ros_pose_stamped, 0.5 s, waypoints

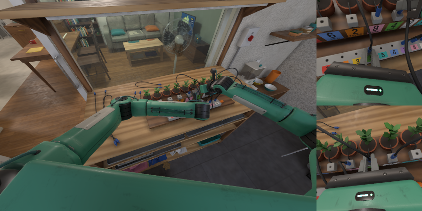R 736 -210 109, 64 31 -70, 43 -90 -1, 11. L 594 -147 62, 68 4 -73, 6 -100 0, 11. Base. Head 6 49. Camera 135 6 597, 65 8 -76, 11 -99 0
right_pose: {position: {x: 0.7355, y: -0.2102, z: 0.1093}, orientation: {x: -0.900, y: -0.201, z: -0.377, w: 0.089}}
right_gripper: {position: 0.0108}
left_pose: {position: {x: 0.5944, y: -0.1466, z: 0.0622}, orientation: {x: -0.931, y: -0.027, z: -0.364, w: 0.013}}
left_gripper: {position: 0.0114}
base: {forward: 0.0000, left: 0.0000, turn_left: 0.000}
head: {pan: 0.113, tilt: 0.854}

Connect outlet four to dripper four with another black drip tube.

right_pose: {position: {x: 0.7346, y: -0.2107, z: 0.1106}, orientation: {x: -0.900, y: -0.201, z: -0.376, w: 0.088}}
right_gripper: {position: 0.0249}
left_pose: {position: {x: 0.5961, y: -0.1465, z: 0.0610}, orientation: {x: -0.926, y: -0.027, z: -0.376, w: 0.012}}
left_gripper: {position: 0.0254}
base: {forward: 0.0001, left: -0.0001, turn_left: 0.000}
head: {pan: 0.115, tilt: 0.853}
